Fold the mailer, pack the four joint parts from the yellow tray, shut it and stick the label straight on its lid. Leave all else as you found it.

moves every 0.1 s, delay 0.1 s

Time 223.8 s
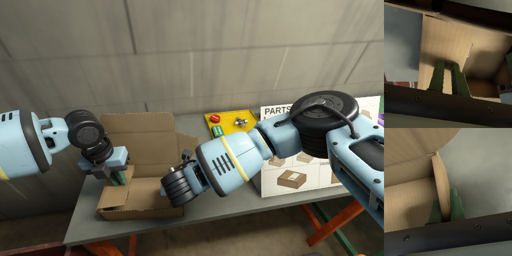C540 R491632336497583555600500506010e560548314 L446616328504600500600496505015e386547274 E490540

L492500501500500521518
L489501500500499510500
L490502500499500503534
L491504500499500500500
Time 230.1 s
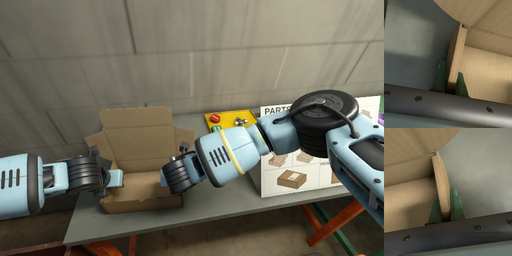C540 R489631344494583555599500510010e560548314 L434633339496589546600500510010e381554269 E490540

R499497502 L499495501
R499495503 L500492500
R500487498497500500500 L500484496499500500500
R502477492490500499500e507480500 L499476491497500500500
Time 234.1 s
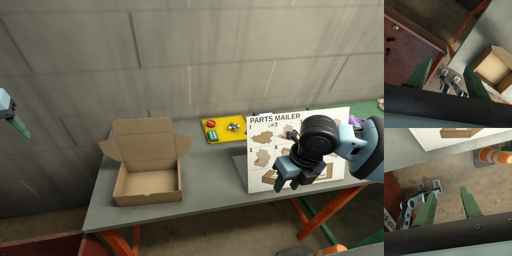C540 R570618324500600500599500517044e634558280 L386575332493599512587500549060e366551258 E490540

B502496498
L501499501 B505492495
B507488493
B509485490
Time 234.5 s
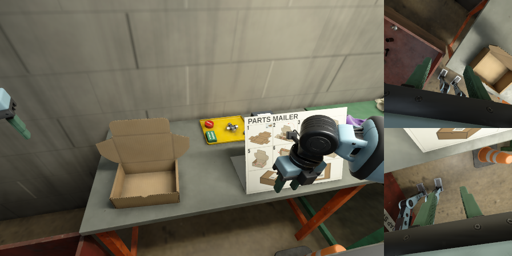C540 R570618324500600500599500517044e633558280 L386575332493599512587500549060e366551258 E490540

B511482488
B514479486
B515476485
B516473483
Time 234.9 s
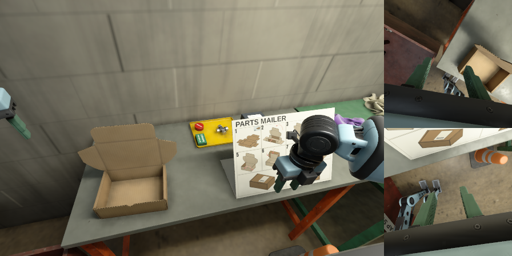C540 R570618324500600500599500517044e633558279 L386575332493599512587500549060e366551257 E490540

B518470481
B520467480
B521466478
B521464477
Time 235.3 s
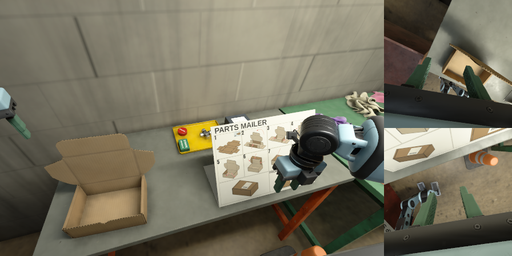C540 R570618324500600500599500517044e632558279 L386575332493599512587500549060e365551256 E490540

B522462476
B523462476
B524461475
B524460475
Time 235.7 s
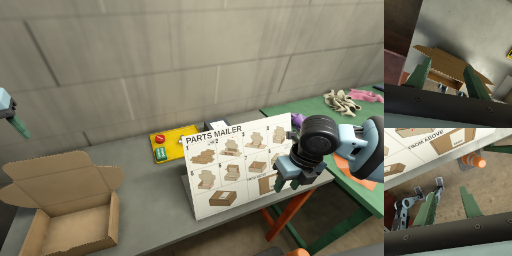C540 R570618324500600500599500517044e631558279 L386575332493599512587500549060e364551256 E490540

B524460475
B523461475
B523461475
B523462476
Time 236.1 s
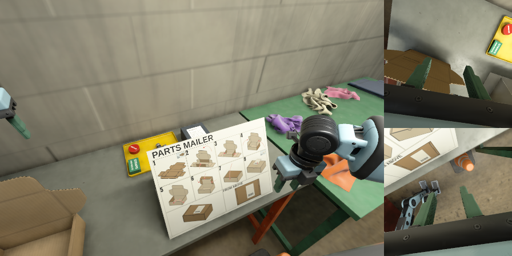C540 R570618324500600500599500517044e631558279 L386575332493599512587500549060e364551255 E490540

B522464477
B520465478
B519467479
B518470481
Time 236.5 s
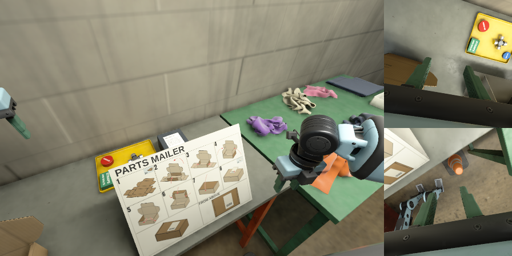C540 R570618324500600500599500517044e632558279 L386575332493599512587500549060e365551256 E490540

B517473483
B516475484
B514478486
B512481488
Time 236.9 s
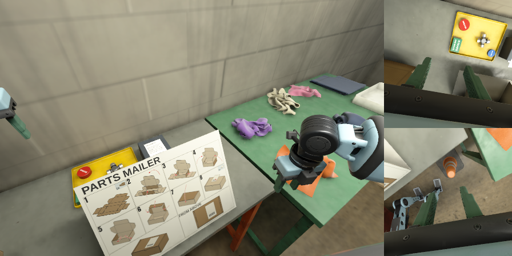C540 R570618324500600500599500517044e632558279 L386575332493599512587500549060e365551256 E490540

B509484490
B507488492
B505492495
B503495497
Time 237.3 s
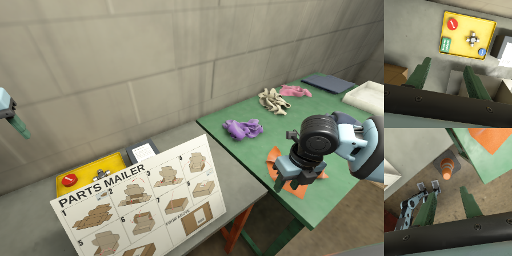C540 R570618324500600500599500517044e633558279 L386575332493599512587500549060e366551258 E490540

hold
hold
hold
hold
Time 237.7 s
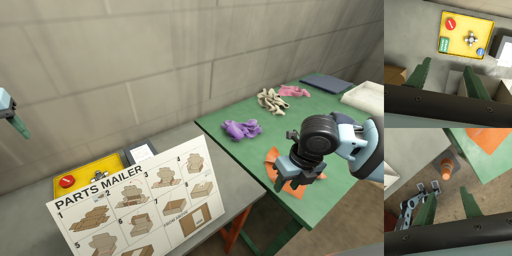C540 R570618324500600500599500517044e634558280 L386575332493599512587500549060e367551258 E490540

L500500500
hold
hold
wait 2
Le498491497
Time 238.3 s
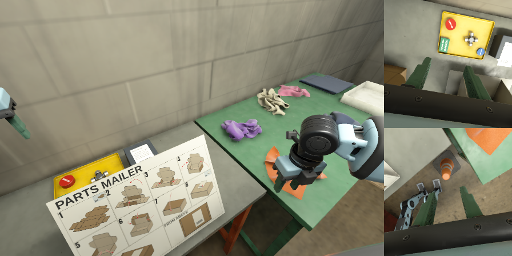C540 R570618324500600500599500517044e634558280 L386575332493599512587500549060e366551258 E490540

Le496483495
Le496481494
Le497483494
Le498483495
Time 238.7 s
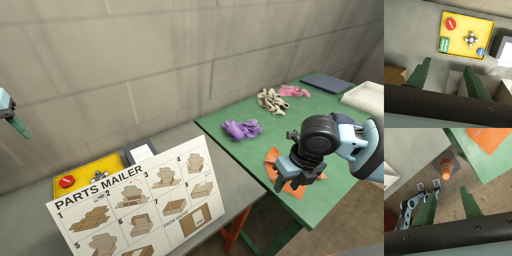C540 R570618324500600500599500517044e634558279 L386575332493599512587500549060e365545256 E490540

L500501500e499484495
Le499484495
Le500483496
Le500485497
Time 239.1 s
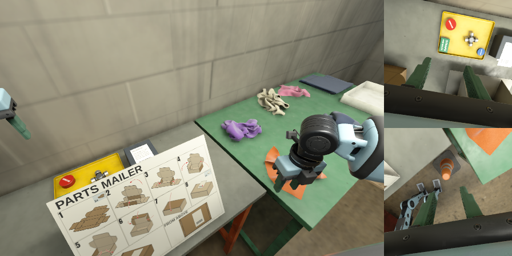C540 R570618324500600500599500517044e634558280 L386575332493599513587500549060e365538255 E490540

Le501483497
Le501484496
L501499500e502483497
Le502488499
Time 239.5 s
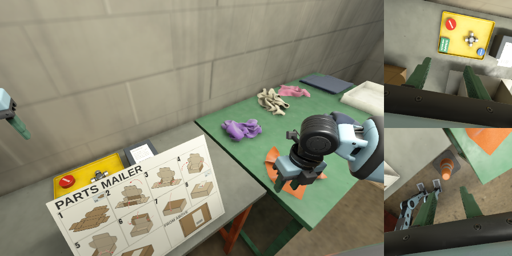C540 R570618324500600500599500517044e634558279 L386575332493599513587500549060e365531253 E490540

hold
hold
hold
L499512499
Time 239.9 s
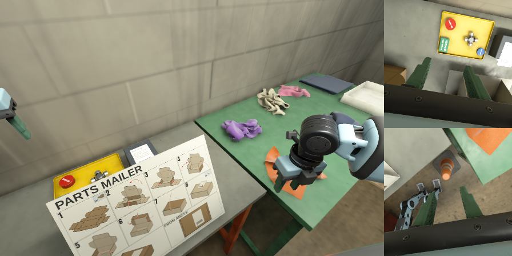C540 R570618324500600500599500517044e634558279 L386575332493599512587500549060e365528252 E490540

L498527498
L497546498
L497558498500500499500e496519499
L496566498e497521500
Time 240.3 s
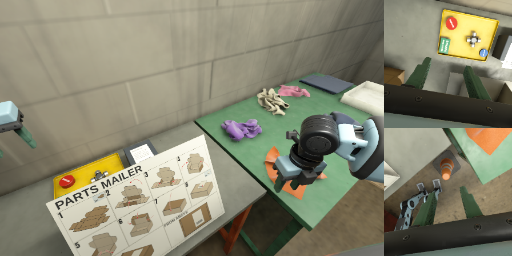C540 R570618324500600500599500517044e634558280 L385586332493599512587500549060e364532252 E490540

L496566498500499500500e499521503
L496567497e501523505
L497566498e502524507
L497564498500500499500e504523508
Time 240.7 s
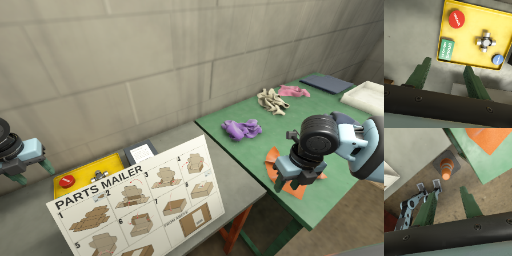C540 R570618324500600500599500517044e634558280 L384615331493599511587501550060e364542253 E490540

L497561498e505523510
L498542500
L499529498
L500511500
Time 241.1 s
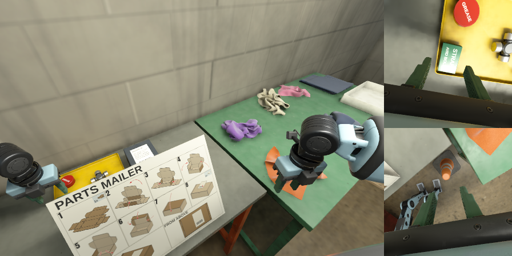C540 R570618323500600500599500517044e634558279 L383639330494599511587500550060e366551257 E490540

hold
L500500500
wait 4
L500499499
hold
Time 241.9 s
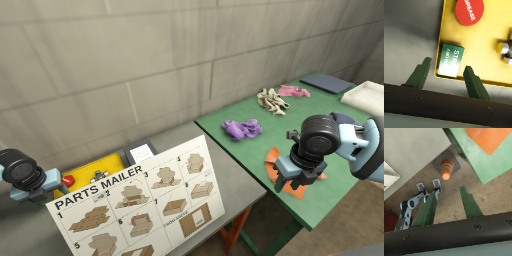C540 R570618324500600500599500517044e634558279 L383642330494599511587500550060e366552258 E490540

hold
hold
L502512502500500500495
L503523504
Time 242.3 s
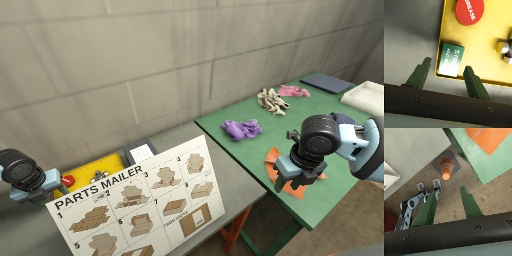C540 R570618324500600500599500517044e634558279 L383642330494599512587500550058e366552257 E490540

L503526503
L501520501501500500481
L500512500
hold
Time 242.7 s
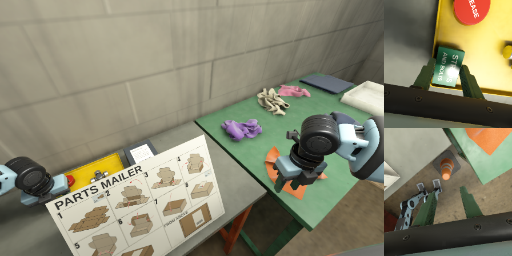C540 R570618324500600500599500517044e634558279 L383651331494599512587499550045e368557260 E490540

L500506498499500500500
hold
hold
L500504498
L500497497
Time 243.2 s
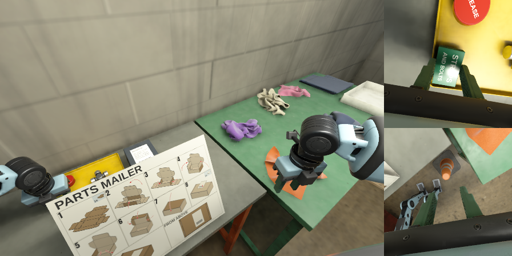C540 R570618324500600500599500517044e634558280 L383651331493599512587500550045e368557261 E490540

L501487494e496490495
L503471486499500499500e490482485
L505461474498500499500e485479474
L510469457496500498500e482484466
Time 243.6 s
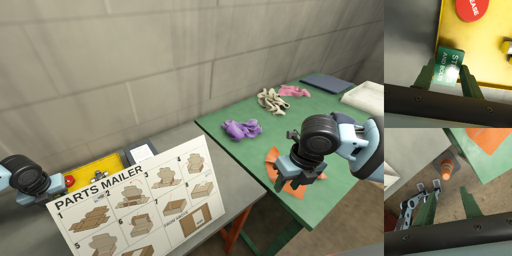C540 R570618324500600500599500517044e634558279 L384645328494599511587500550045e366554257 E490540

L514481446494501497500e483490462
L517492439493501496500e485496460
L519494438494501496500e488498459
L522498436495501497500e490500460
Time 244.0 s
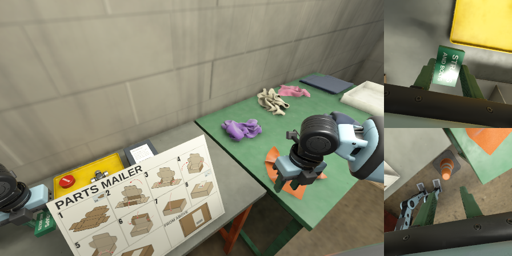C540 R570618324500600500599500517044e634558279 L389636307498600505587500549045e359549242 E490540

L524498437
L522497439498500499500
L514494442
L495492446498500499500
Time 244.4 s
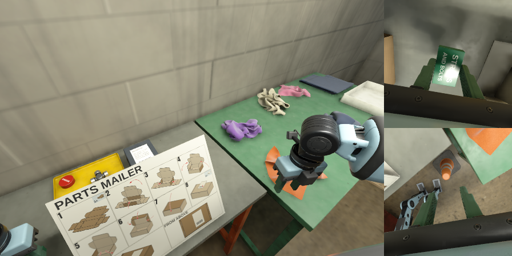C540 R570618324500600500599500517044e634558279 L398634280500600501587500549045e355549223 E490540

L475489450
L461489454500500500500
L453491457502500501500e526501421
L449495461503500502500e530500431
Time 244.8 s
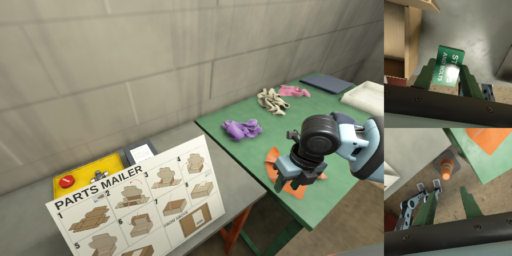C540 R570618324500600500599500517044e634558279 L390630258501600500587499549045e359549192 E490540

L446499464503500503500e530497444
L444502466503500503500e528496457
L443503467504500503500e526497465
L443502466505500503500e523498472
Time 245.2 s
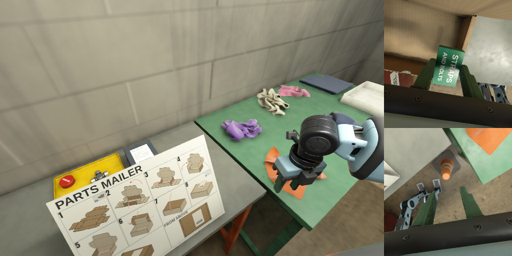C540 R570618324500600500599500517044e634558279 L367630242498600505587499548045e371549167 E490540

L446502467504500503500e518499479
L458502475503500503500
L471502484502500502500
L485500492
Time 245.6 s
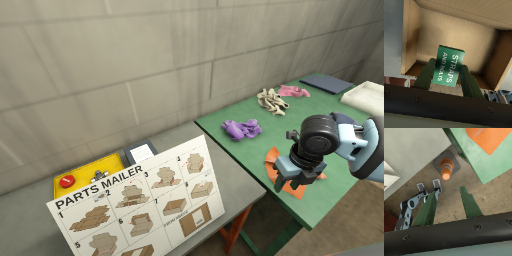C540 R570618324500600500599500517044e634558280 L345631229495599511587499548045e379548158 E490540

hold
L500500500
hold
hold
hold
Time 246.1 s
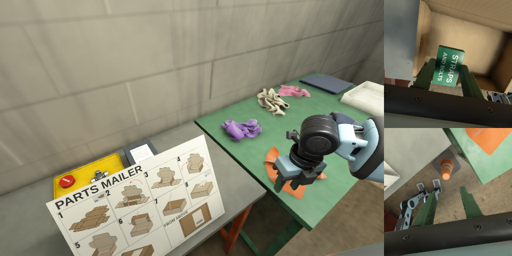C540 R570618324500600500599500517044e634558280 L341631227494599511587500549045e379548158 E490540

L500514499
L500530498500501500500e495509505
L500541499e493513508
L500543499e491513511
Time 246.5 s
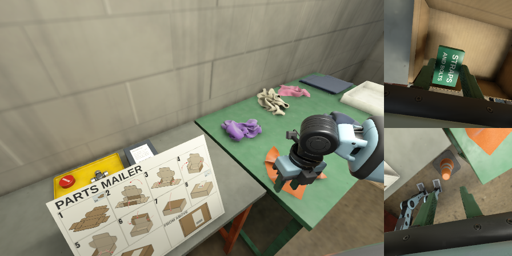C540 R570618324500600500599500517044e634558280 L341640227494599511588500548045e378550159 E490540

L500533499
L500519500501500500511
L501508500
hold
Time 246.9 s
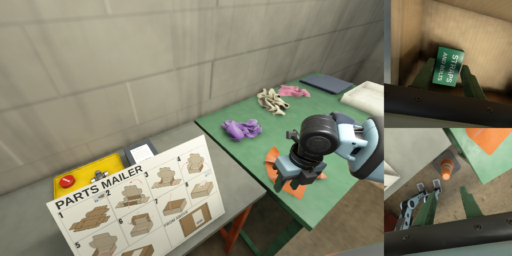C540 R570618324500600500599500517044e634558280 L341652226494599512588500548055e374554163 E490540

hold
L500498500
L500492500
L500482500
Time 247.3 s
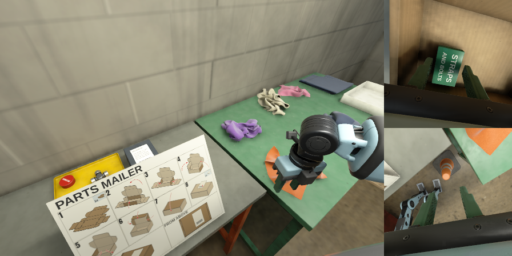C540 R570618324500600500599500517044e634558280 L341651226494599512588500548056e374554163 E490540

L501467501e509491489
L506456503499500500503e511489487
L520461511498500499500e506489493
L534473520497500498500e498492502
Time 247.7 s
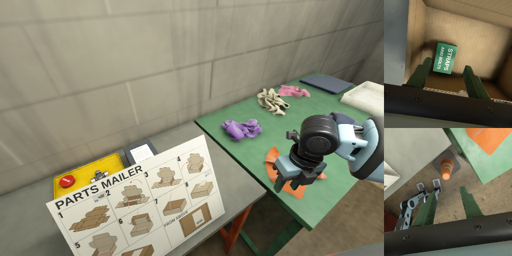C540 R570618324500600500599500517044e634558280 L343636227494599511588500548059e378550159 E490540

L546485528496500498500e490497511
L554493532495500498505e482500520
L557497533495500497500e477504527
L557497533496500497500
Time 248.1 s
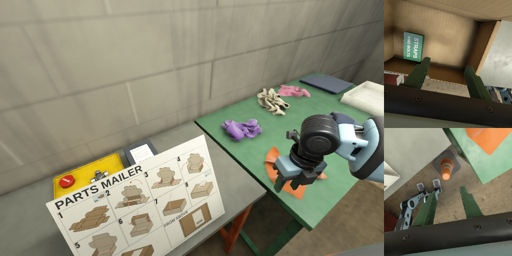C540 R570618324500600500599500517044e634558280 L364631239497600505588500548064e374548163 E490540

L555498534496500496500
L554501536495500496500
L551506540
L546510543499500499503
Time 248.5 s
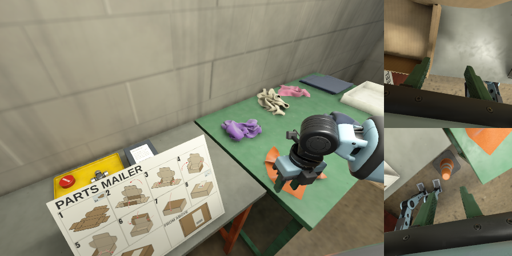C540 R570618324500600500599500517044e634558280 L387631255501600499588500548064e362549184 E490540

L535511546500500500500
L522510549501501500500
L502507554502502500500e500497557
L484504558502502500500e503494545
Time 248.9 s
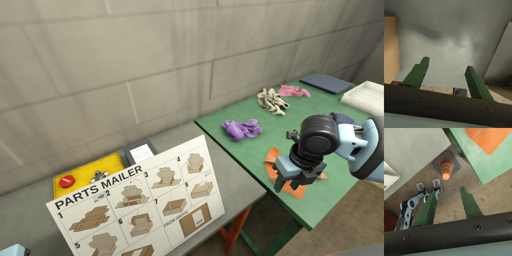C540 R570618324500600500599500517044e634558279 L400635275501600499588500547067e355550217 E490540

L475502560502505500500
L474502561503508500500
L475502561505512501500
L476501563506515501500e511499537
